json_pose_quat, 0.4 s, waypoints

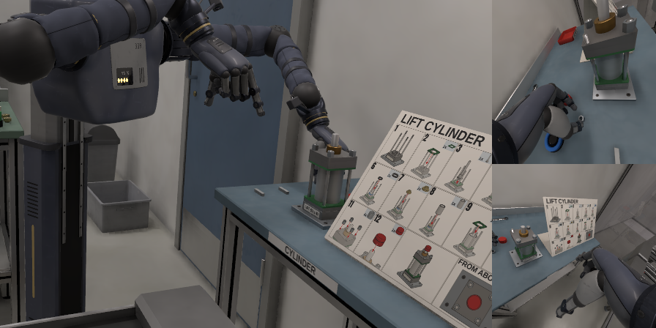R 468 -108 254, 1 26 -97, 100 -5 0, 72, tips 15 -12 123, 15 106 124, 6 44 74, -10 40 66, -21 39 60. L 547 237 46, -2 -21 -98, -100 7 0, 12, tips 15 -28 124, 16 -66 125, 6 -43 74, -10 -40 66, -21 -39 60. Base. Camera 985 -1028 427, -45 86 -26, 87 48 9
{"right": {"position": [0.468, -0.108, 0.254], "rotation": [0.090, -0.719, -0.683, -0.095], "gripper": 0.072, "thumb": [0.015, -0.012, 0.123], "index": [0.015, 0.106, 0.124], "middle": [0.006, 0.044, 0.074], "ring": [-0.010, 0.040, 0.066], "little": [-0.021, 0.039, 0.060]}, "left": {"position": [0.547, 0.237, 0.046], "rotation": [0.078, 0.680, -0.726, 0.070], "gripper": 0.012, "thumb": [0.015, -0.028, 0.124], "index": [0.016, -0.066, 0.125], "middle": [0.006, -0.043, 0.074], "ring": [-0.010, -0.040, 0.066], "little": [-0.021, -0.039, 0.060]}, "base": [0.000, 0.000, 0.000]}

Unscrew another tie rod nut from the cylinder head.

{"right": {"middle": [0.006, 0.043, 0.075], "ring": [-0.010, 0.041, 0.066], "little": [-0.021, 0.039, 0.061]}, "left": {"position": [0.551, 0.234, 0.092], "rotation": [0.077, 0.651, -0.752, 0.068], "gripper": 0.005, "thumb": [0.015, -0.031, 0.124], "index": [0.016, -0.064, 0.125], "middle": [0.006, -0.044, 0.074], "ring": [-0.010, -0.041, 0.066], "little": [-0.021, -0.038, 0.060]}}
